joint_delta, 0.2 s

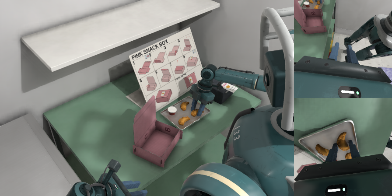R joints 38 52 -44 79 72 -79 -63, 486 -354 820, 4 21 -98, -98 22 1, 35. L joints 24 82 -41 122 -50 61 -82, 303 200 988, -14 -81 -57, -98 17 0, 26. Torso joints 436. Base. Camera -37 512 1727, 54 -55 -64, -71 -70 0

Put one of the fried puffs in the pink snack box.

R500500500500500500500494 B500500500
